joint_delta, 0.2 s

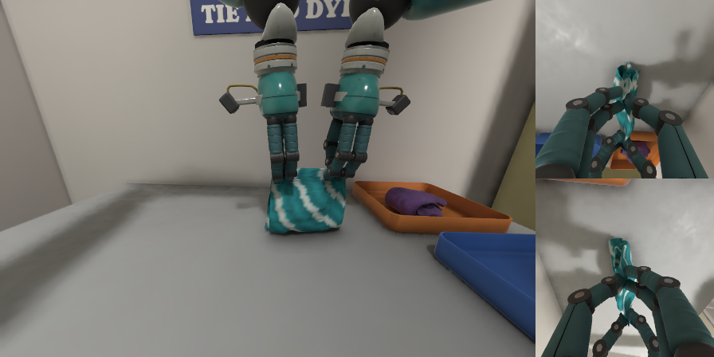R joints 110 55 -80 101 -84 77 60, 508 -76 126, 8 12 -99, -98 -16 -9, 0, tips 0 -7 145, 12 6 146, -12 5 147. L joints 133 44 -107 99 -71 59 84, 493 15 126, 10 -8 -99, 98 17 9, 0, tips 0 8 145, 12 -10 147, -12 -7 147. Torso joints 427. Base. Head 6 17. Camera 195 9 206, 95 10 -29, 10 -99 0

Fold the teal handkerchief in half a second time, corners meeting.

R500486501463506506477500t500514492i500489495m500487494 L490497506469510512472500t500484492i500512495m500514493 B500500500
